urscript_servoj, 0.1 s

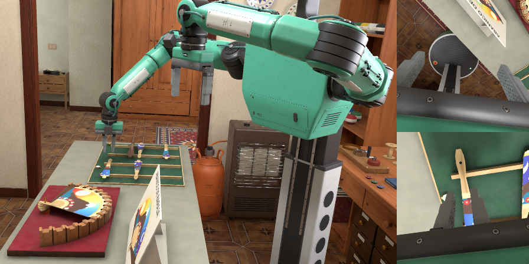R joints 46 95 -86 92 -86 50 121, 336 -689 85, 1 0 -100, -81 59 0, 23. L joints 106 17 -86 99 107 -97 84, 497 -8 461, 0 0 -100, 0 -100 0, 110. Torso joints 752. Base. Camera 1213 806 672, -65 -70 -27, -74 66 7
servoj([0.8057, 1.6644, -1.5083, 1.5974, -1.4960, 0.8669, 2.1072]) # right
rq_move(203) # right
servoj([1.8459, 0.2960, -1.4943, 1.7271, 1.8605, -1.6858, 1.4578]) # left
rq_move(0) # left
set_torso([0.752])
set_base([0.000, 0.000, 0.0000])

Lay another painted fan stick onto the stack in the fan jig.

servoj([0.7691, 1.6266, -1.5423, 1.5442, -1.4739, 0.7987, 2.0938]) # right
set_base([0.000, 0.000, -0.0003])
